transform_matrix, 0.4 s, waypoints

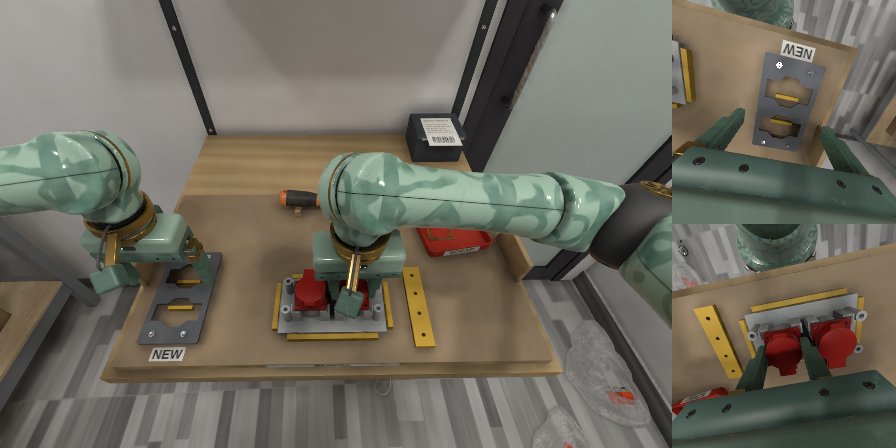R 374 -27 78, 2 1 -100, -5 100 1, 44. L 392 254 88, 0 1 -100, -1 100 1, 104. Base. Head 0 50. Camera 148 -1 500, 64 0 -76, 0 -100 0
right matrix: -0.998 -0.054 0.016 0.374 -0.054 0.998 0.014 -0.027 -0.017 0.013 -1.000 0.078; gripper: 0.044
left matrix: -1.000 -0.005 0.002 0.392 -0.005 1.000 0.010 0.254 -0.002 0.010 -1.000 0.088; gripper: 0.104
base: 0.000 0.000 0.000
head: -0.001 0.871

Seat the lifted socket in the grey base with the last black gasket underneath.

right matrix: -0.999 0.051 0.009 0.373 0.051 0.999 0.009 -0.027 -0.009 0.010 -1.000 0.064; gripper: 0.034
left matrix: -1.000 -0.005 0.000 0.393 -0.005 1.000 0.010 0.255 0.000 0.010 -1.000 0.088
